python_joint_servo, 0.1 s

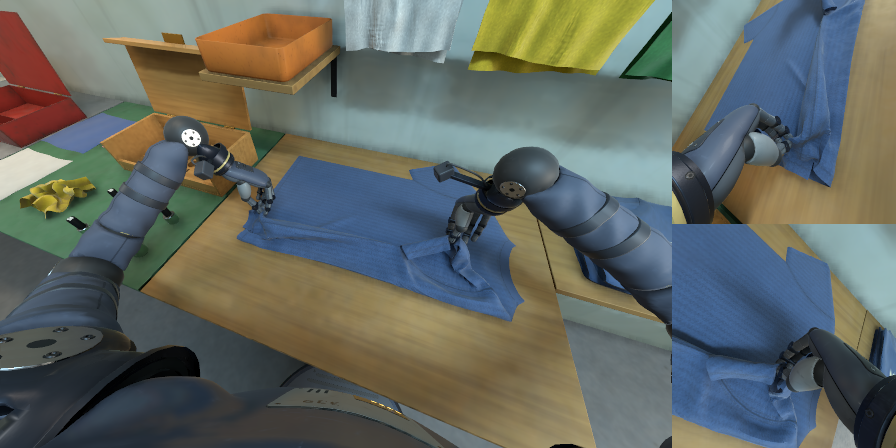R joints 63 47 -57 119 61 -103 68, 468 -189 870, -32 5 -95, 94 -14 -32, 0, tips 16 45 122, 21 58 126, 5 53 124, -12 49 122, -28 52 109. L joints 33 51 -16 105 82 -95 -20, 471 291 857, -20 3 -98, -58 80 14, 0, tips 17 -48 121, 23 -58 126, 5 -55 125, -13 -51 122, -27 -53 109. Torso joints 590. Base. Head 12 52. Camera 124 15 1295, 61 12 -78, 20 -98 0
right.servo_j([1.097, 0.822, -1.001, 2.069, 1.072, -1.794, 1.187])
right.gripper.move(0.000)
right.move_thumb(0.016, 0.045, 0.122)
right.move_index(0.021, 0.058, 0.126)
right.move_middle(0.005, 0.053, 0.124)
right.move_ring(-0.012, 0.049, 0.122)
right.move_little(-0.028, 0.052, 0.109)
left.servo_j([0.578, 0.897, -0.283, 1.832, 1.429, -1.651, -0.353])
left.gripper.move(0.000)
left.move_thumb(0.017, -0.048, 0.121)
left.move_index(0.023, -0.058, 0.126)
left.move_middle(0.005, -0.055, 0.125)
left.move_ring(-0.013, -0.051, 0.122)
left.move_little(-0.027, -0.053, 0.109)
torso.move(0.590)
base.move(0.000, 0.000, 0.000)
head.move(0.202, 0.899)

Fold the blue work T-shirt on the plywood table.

right.servo_j([1.103, 0.786, -1.003, 1.951, 1.143, -1.811, 1.127])
right.move_thumb(0.021, 0.079, 0.101)
right.move_index(0.020, 0.032, 0.114)
right.move_middle(0.005, 0.043, 0.119)
right.move_little(-0.028, 0.051, 0.109)
left.servo_j([0.655, 0.862, -0.346, 1.738, 1.421, -1.716, -0.357])
left.move_thumb(0.021, -0.080, 0.101)
left.move_index(0.019, -0.034, 0.114)
left.move_middle(0.004, -0.046, 0.120)
left.move_ring(-0.013, -0.052, 0.122)
left.move_little(-0.027, -0.054, 0.109)
